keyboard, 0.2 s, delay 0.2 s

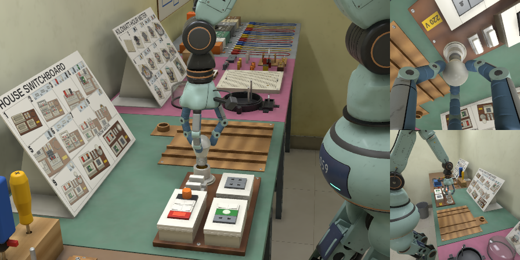R 0 499 1108, 0 100 -1, -95 -1 -30, 38, tips 0 -26 147, 23 14 148, -24 14 147. Base. Camera 611, -1 39 92, 100 3 0

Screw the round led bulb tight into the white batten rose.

> f3 x15
